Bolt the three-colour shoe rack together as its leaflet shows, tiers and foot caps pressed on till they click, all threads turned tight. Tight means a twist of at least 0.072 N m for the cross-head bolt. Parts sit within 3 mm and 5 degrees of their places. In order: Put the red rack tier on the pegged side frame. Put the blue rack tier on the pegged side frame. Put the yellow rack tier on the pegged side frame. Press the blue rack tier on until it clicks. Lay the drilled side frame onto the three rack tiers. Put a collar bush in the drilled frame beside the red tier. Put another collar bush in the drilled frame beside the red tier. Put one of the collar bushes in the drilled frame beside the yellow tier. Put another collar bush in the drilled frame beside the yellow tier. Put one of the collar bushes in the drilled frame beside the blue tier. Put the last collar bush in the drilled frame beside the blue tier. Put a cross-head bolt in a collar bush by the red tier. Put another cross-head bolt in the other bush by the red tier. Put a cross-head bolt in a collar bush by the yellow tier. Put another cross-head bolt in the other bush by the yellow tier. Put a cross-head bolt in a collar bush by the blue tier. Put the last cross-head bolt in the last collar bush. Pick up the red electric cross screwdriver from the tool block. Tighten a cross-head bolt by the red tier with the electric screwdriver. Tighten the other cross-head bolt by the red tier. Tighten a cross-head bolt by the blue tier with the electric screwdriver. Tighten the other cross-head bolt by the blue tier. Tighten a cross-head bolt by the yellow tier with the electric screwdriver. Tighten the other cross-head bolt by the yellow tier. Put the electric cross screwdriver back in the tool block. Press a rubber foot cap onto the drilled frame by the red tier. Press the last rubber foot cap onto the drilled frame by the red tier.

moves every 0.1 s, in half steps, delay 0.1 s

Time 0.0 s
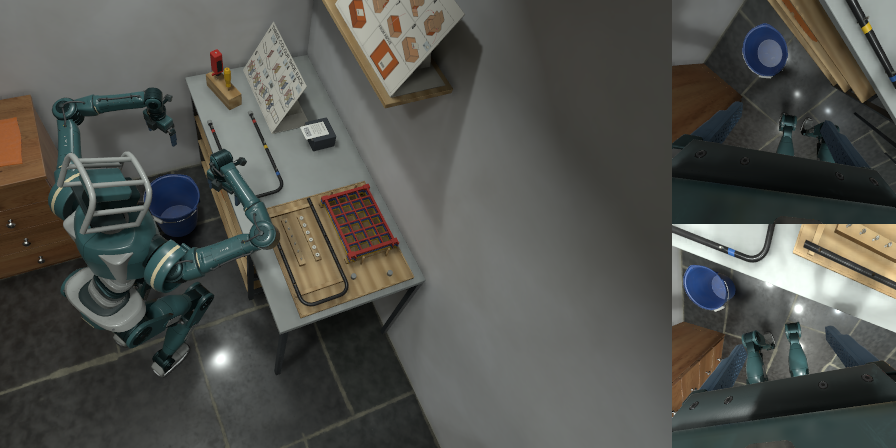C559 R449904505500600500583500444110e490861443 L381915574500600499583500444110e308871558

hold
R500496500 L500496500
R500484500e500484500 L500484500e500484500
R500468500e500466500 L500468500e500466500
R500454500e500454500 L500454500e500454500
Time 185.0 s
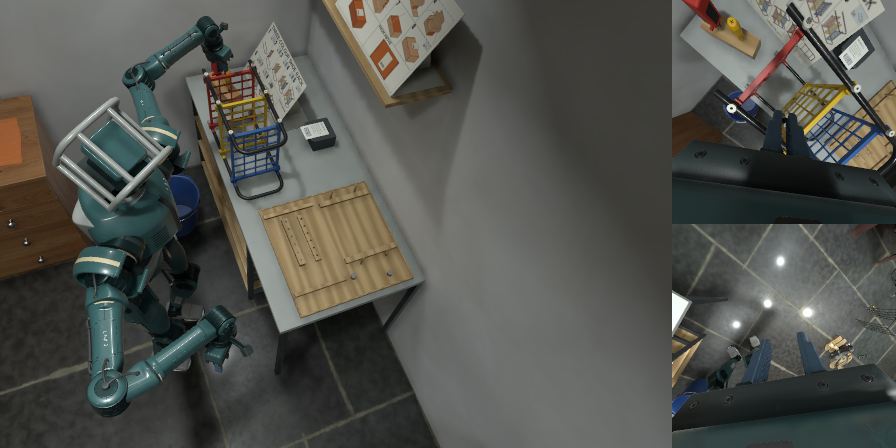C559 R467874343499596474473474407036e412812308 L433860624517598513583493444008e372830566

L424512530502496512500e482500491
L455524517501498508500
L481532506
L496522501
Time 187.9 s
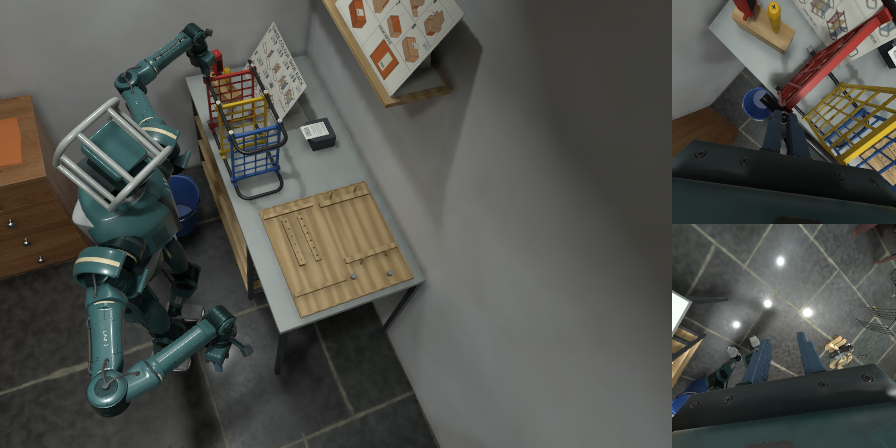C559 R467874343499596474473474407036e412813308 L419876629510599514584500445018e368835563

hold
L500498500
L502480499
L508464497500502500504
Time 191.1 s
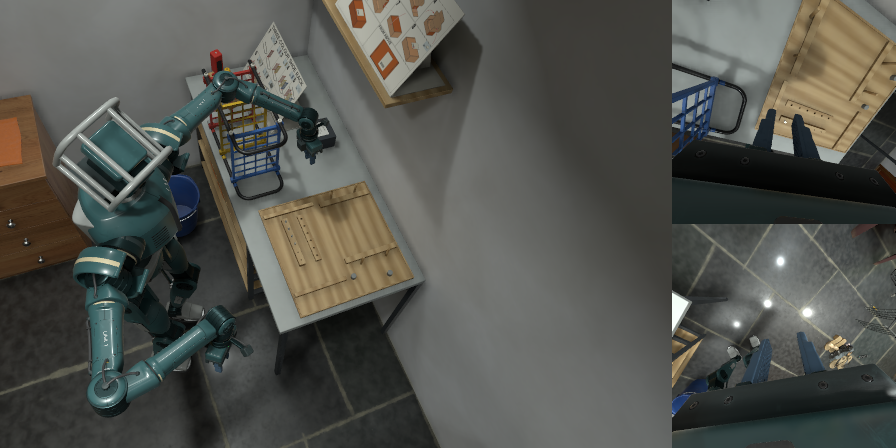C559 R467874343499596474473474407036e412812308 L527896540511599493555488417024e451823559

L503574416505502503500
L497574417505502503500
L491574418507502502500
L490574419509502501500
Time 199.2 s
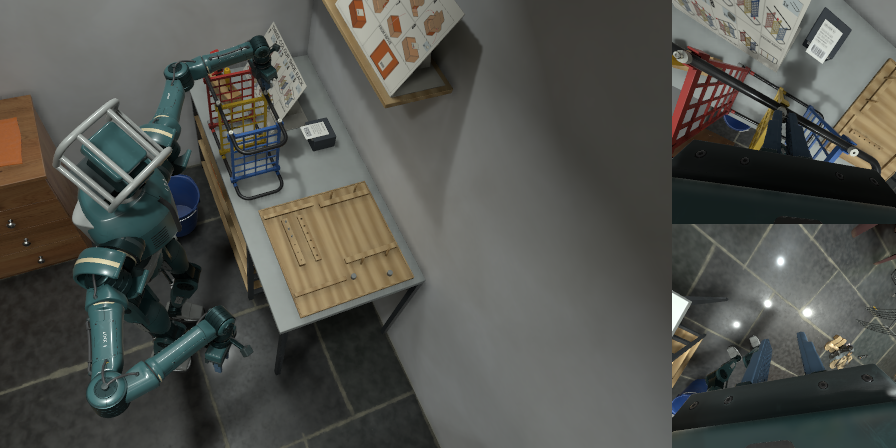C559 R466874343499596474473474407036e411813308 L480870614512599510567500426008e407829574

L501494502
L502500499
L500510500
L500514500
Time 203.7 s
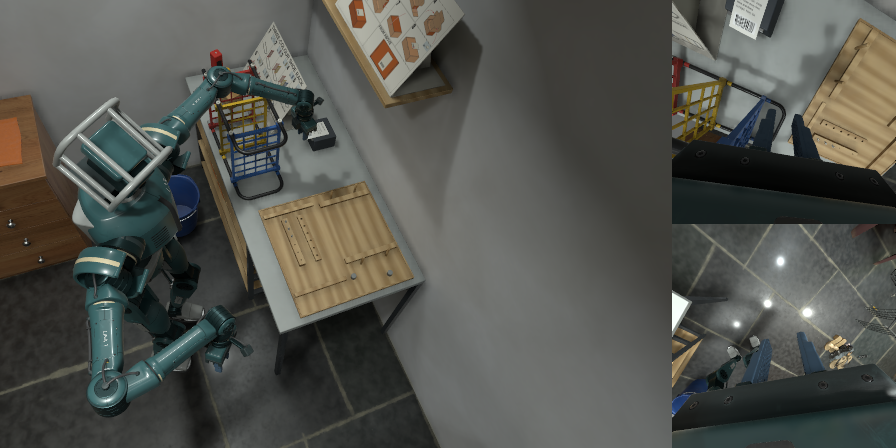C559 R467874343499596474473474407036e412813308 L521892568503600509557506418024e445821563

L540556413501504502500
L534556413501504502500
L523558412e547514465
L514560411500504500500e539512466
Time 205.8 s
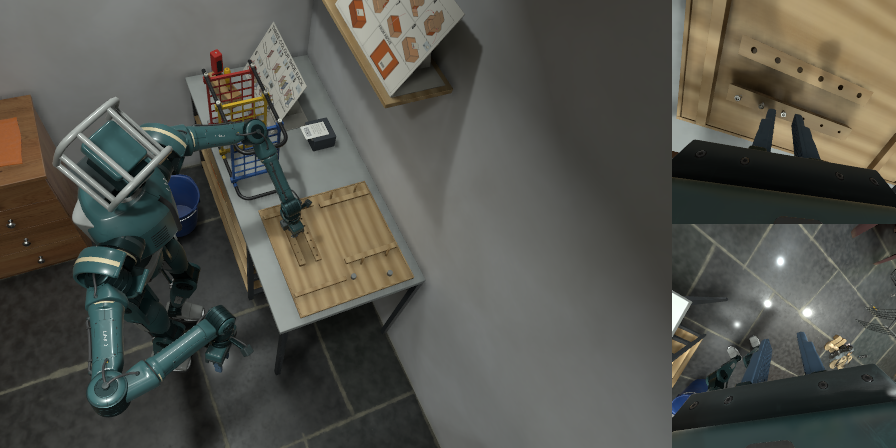C559 R467874343499596474473474407036e412812308 L516948494509599506553500415024e472842532

L499516498
L497530497
L497532499
L500526500
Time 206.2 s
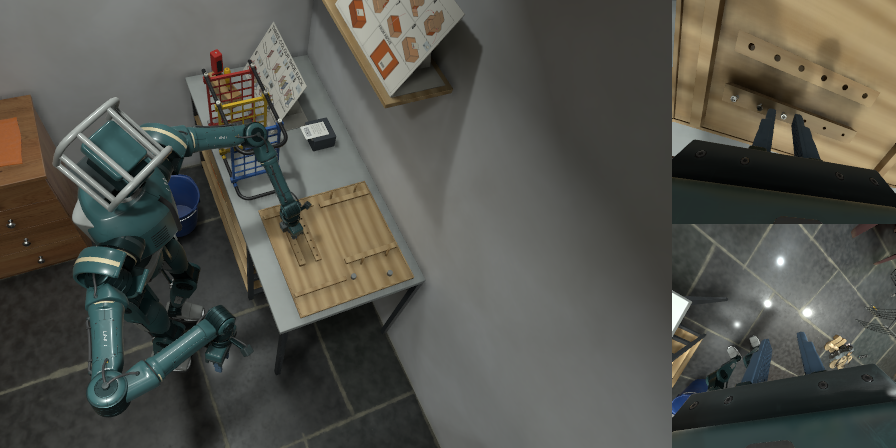C559 R467874343499596474473474407036e412812308 L515953494509599506553500415024e472846530

hold
L500504500
hold
L500500500500500500476
hold
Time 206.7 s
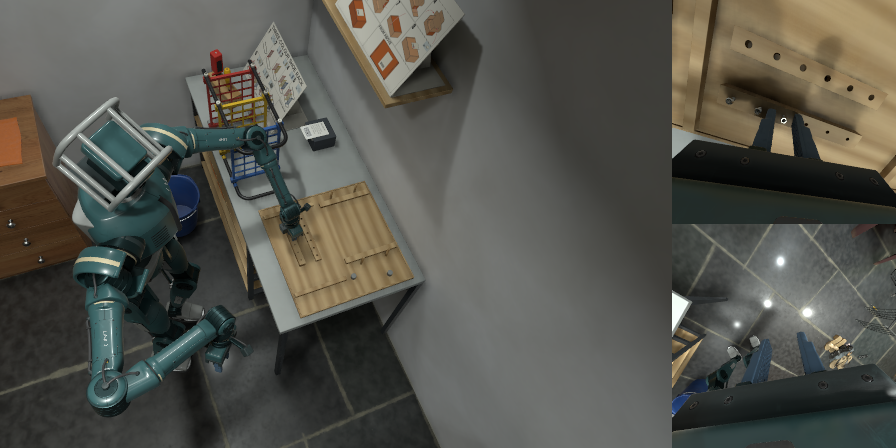C559 R467874343499596474473474407036e412812308 L515955494509599506553500415024e472847530

hold
hold
hold
hold
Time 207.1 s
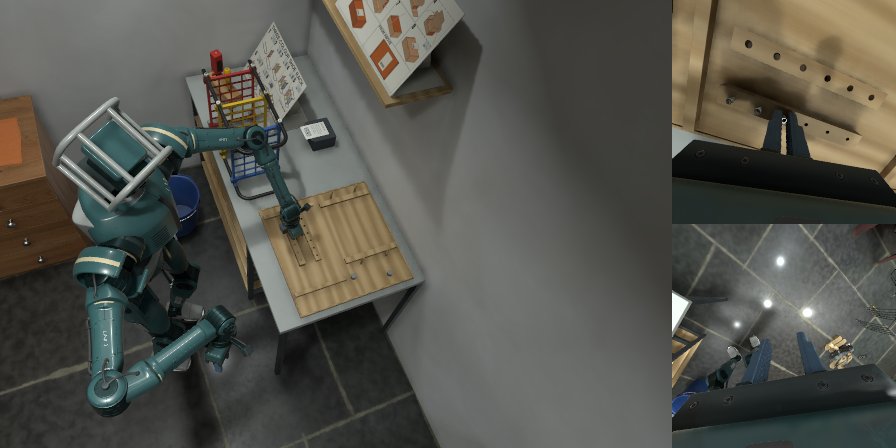C559 R467874343499596474473474407036e412812308 L515955494509599506553500415008e472847530

L500488500
L500464500
L499438503498500501500
L494422506492498501500e489448544
L490412514482494502500
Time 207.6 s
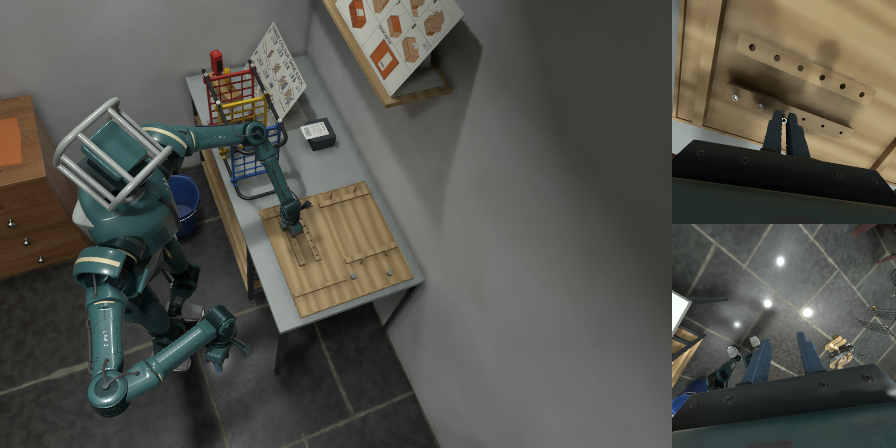C559 R467874343499596474473474407036e412813308 L515945494509599505553499415008e471840536

L486406520471492501500
L483400525464492500500
L481394525463492496500
L477390527468492492500
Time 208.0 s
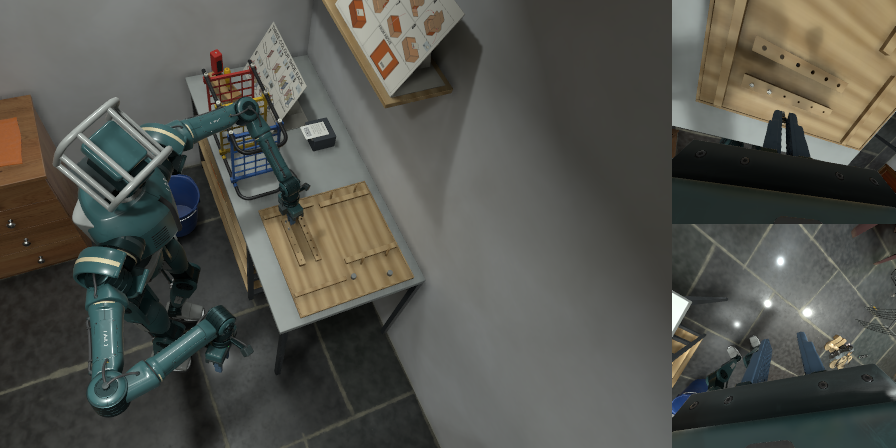C559 R467874343499596474473474407036e412813308 L513928498510599488557484419008e462832549

L474392528473492488500
L469394532479492488500
L464398537484494489500
L460402543488494489500
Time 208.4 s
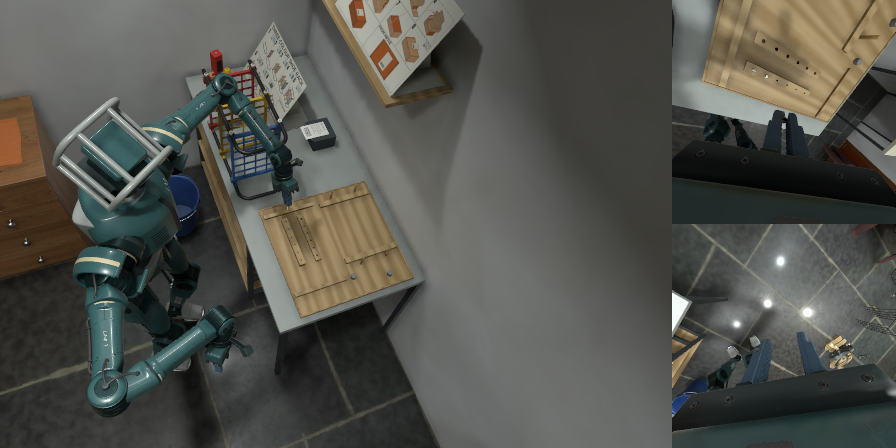C559 R467874343499596474473474407036e412813308 L507902505520593468559463429008e436826567

L458408550490492489500
L456412557492490488500
L455418566494488489500
L452426571496488489500e386522507
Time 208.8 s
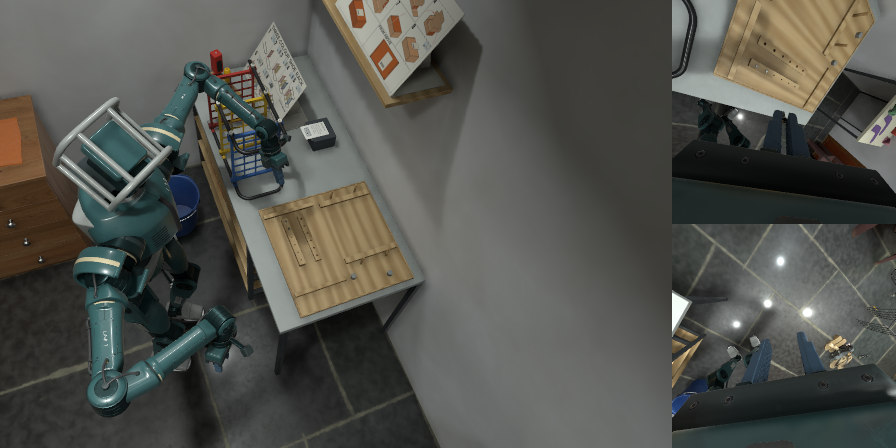C559 R467874343499596474473474407036e412813308 L499885514529589463560454434008e419825573

L447432575499488490500e387530498
L445440580499488492500e393534490
L442448585503486495500
L438462591506486500500
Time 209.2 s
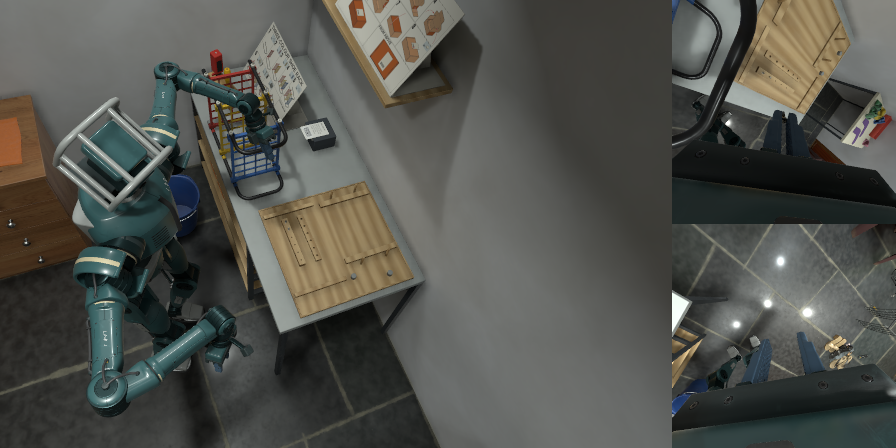C559 R467874343499596474473474407036e412812308 L487869532540585466562447441008e390832572

L438470597508486504500
L440480603511484509500e443510481
L439490607515484514500e463504485
L437496606517484520500e471496489
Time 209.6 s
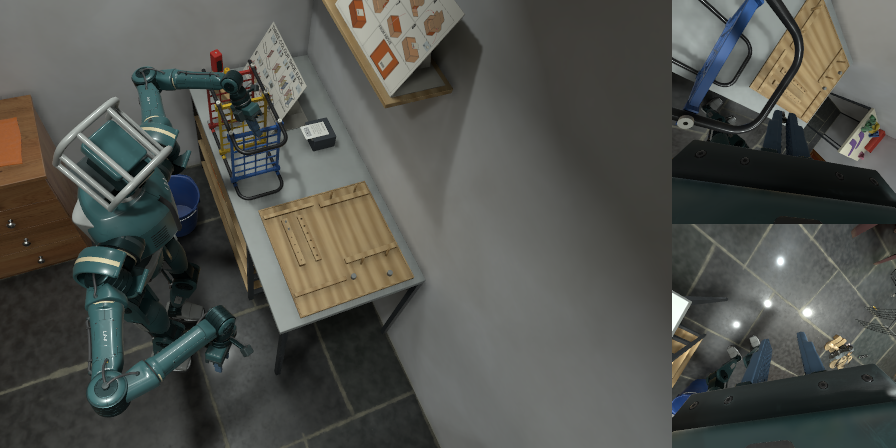C559 R466874343499596474473474407036e412813308 L474863552540588476569453445008e377834568

L432498605518486523500e476486491
L425498602521486525500e473484490
L417496598521486525500e475482489
L411494591522486526500e473480488
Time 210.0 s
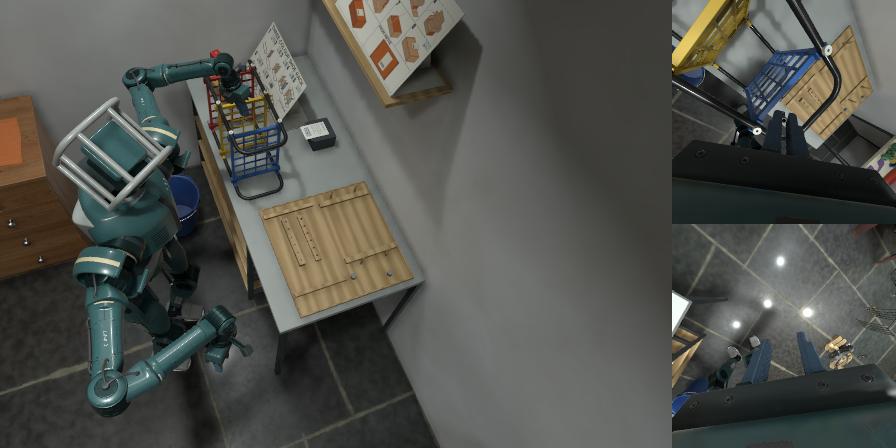C559 R467874343499596474473474407036e412812308 L461862571530595489579469447008e373832566

L406492585520488527500e468478486
L411496574519490525500e467478484
L421504560516490522500e471482484
L444516540512492517500e479488488
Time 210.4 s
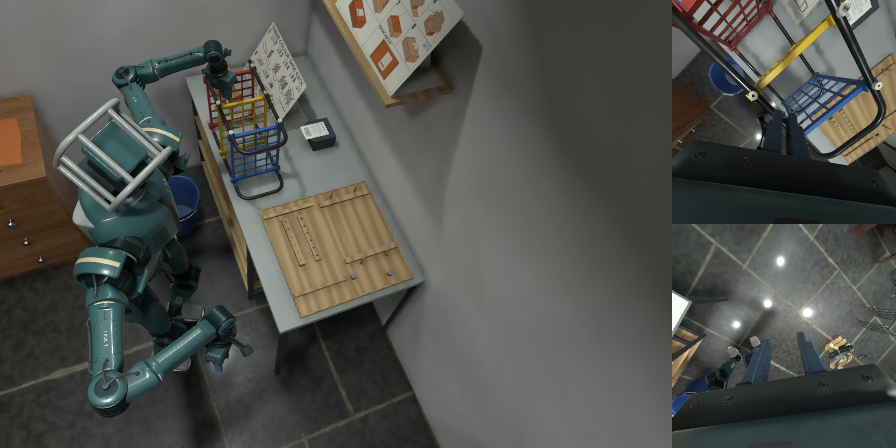C559 R467874343499596474473474407036e411813308 L441861590511599506587493452008e365828562

Re500496500 L471528520
L492526507e494502496
L499514503e502506499
hold
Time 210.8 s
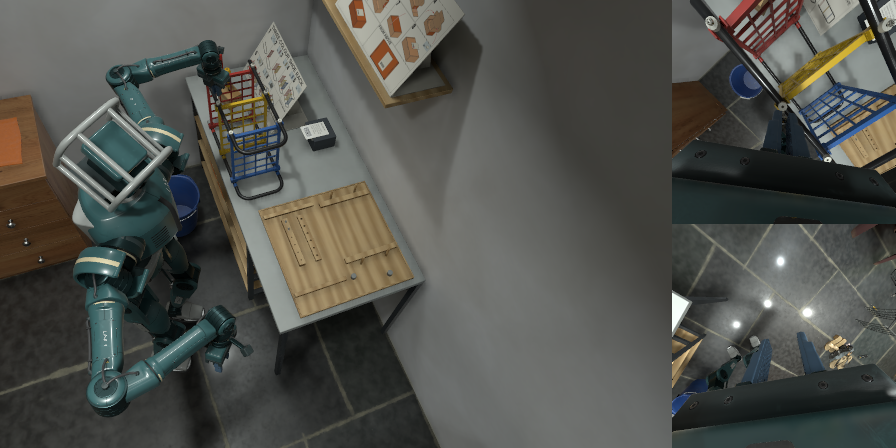C559 R467874343499596474473474407036e411812308 L435865594505599510589500454008e363827561

hold
hold
L498500501
L496502501
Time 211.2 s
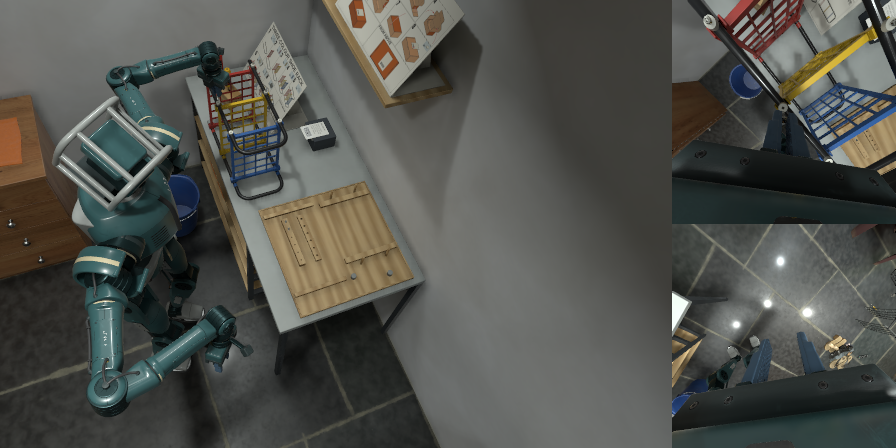C559 R467874343499596474473474407036e412812308 L435866594505599510589500454008e363828561

L496512501
L500520500
L502520499
L502516499
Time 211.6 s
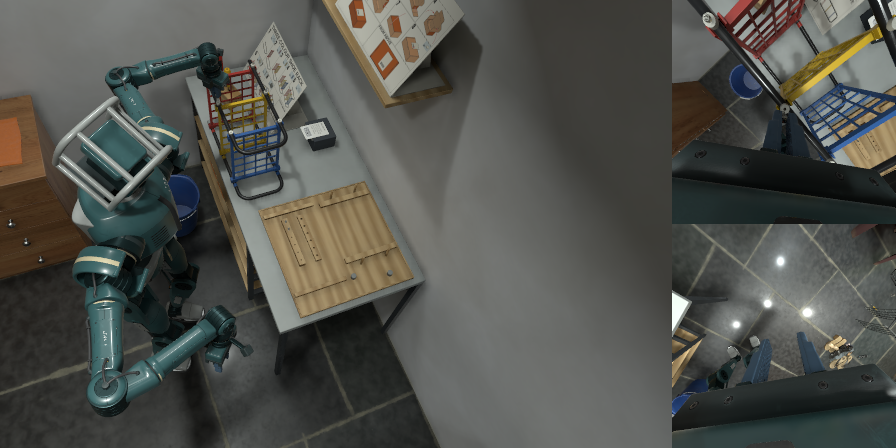C559 R467874343499596474473474407036e412812308 L434869594505599510589500454008e362828560

L500514500
L500512500
L500510500
hold
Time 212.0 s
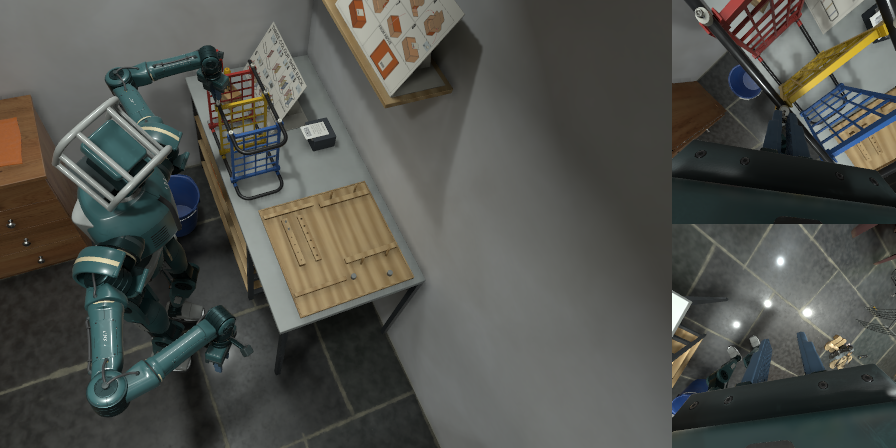C559 R466874343499596474473475407036e412812308 L434870594506599510589500454008e362829560

hold
hold
L500500500
L501492502
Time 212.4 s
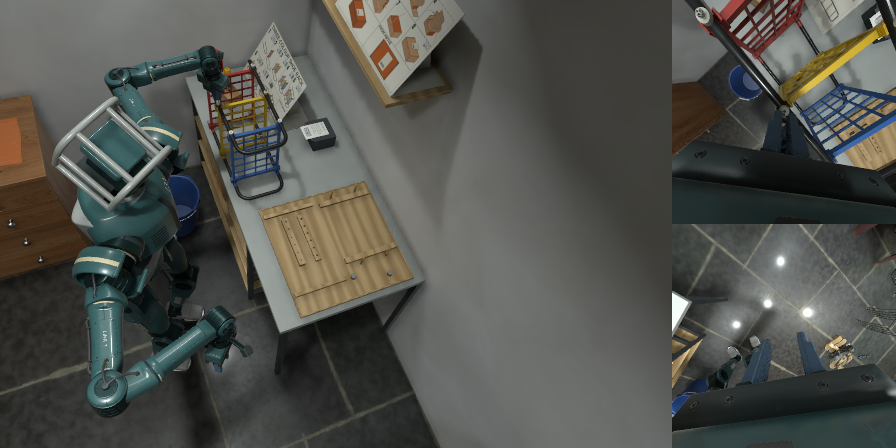C559 R466874343499596474473475407036e412812308 L434870594506599510589500454008e362829560

L501494502
L500502500
L499510498
L500512500
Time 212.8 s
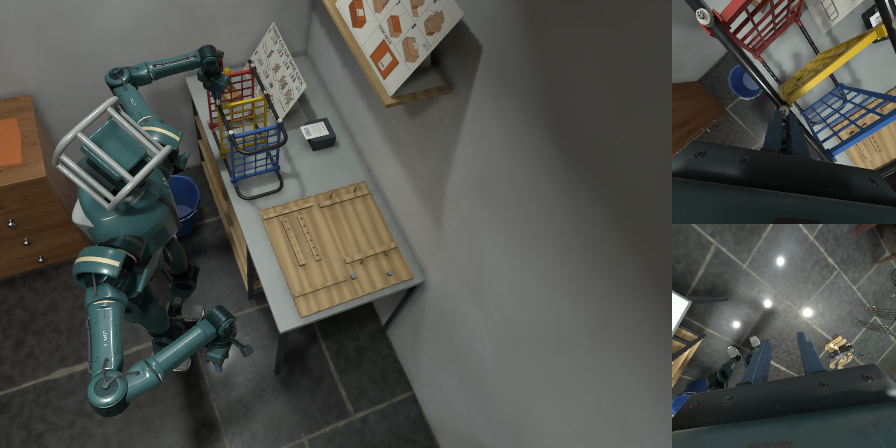C559 R467874343499596474473474407036e412812308 L434870594505599510589500454008e362828560

L500510500
hold
hold
L501508502
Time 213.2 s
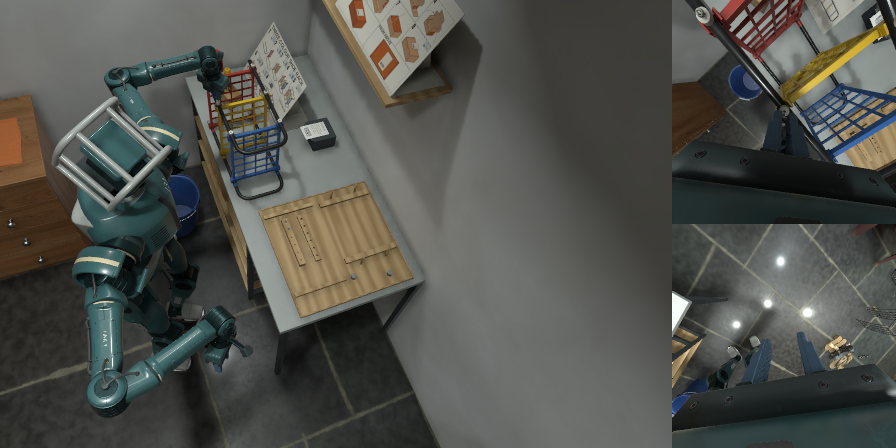C559 R466874343499596474473475407036e412812308 L434870594506599510589500454008e362828560

L501500502
L501492502
L501494502
L500502500
L500510500
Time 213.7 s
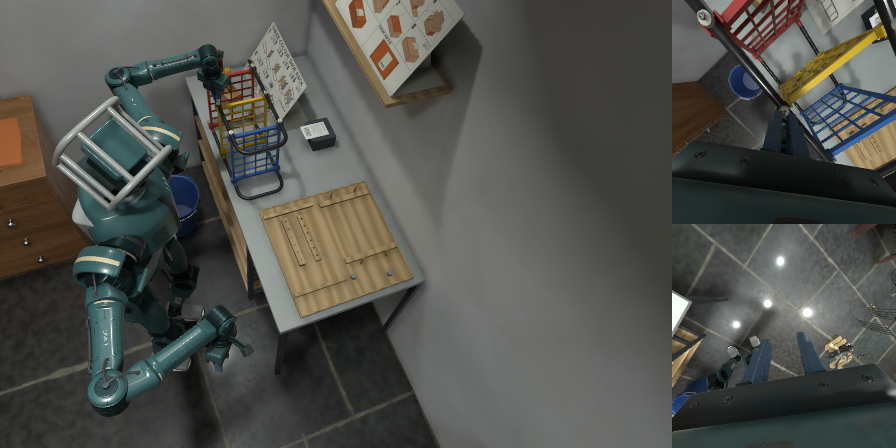C559 R467874343499596474473474407036e412812308 L434870594505599510589500454008e362828560

L500512500
L502510499
hold
hold
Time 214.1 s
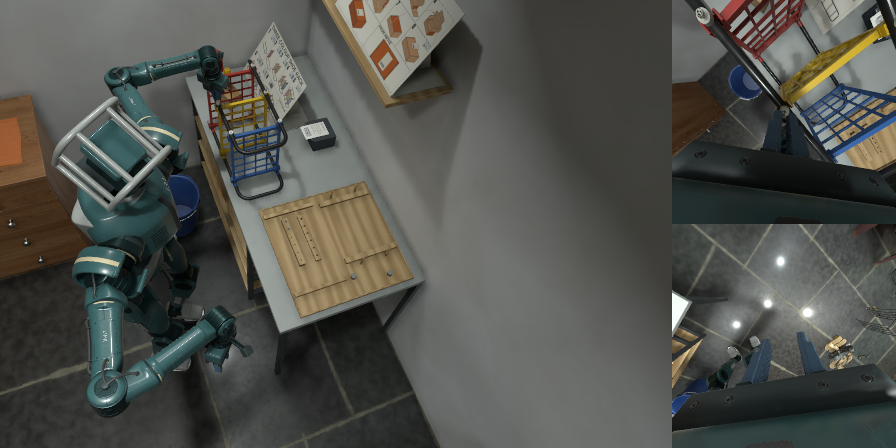C559 R466874343499596474473475407036e412812308 L434870594505599510589500454008e362828560

hold
L501500502
L501492504e505508503
Le505508503
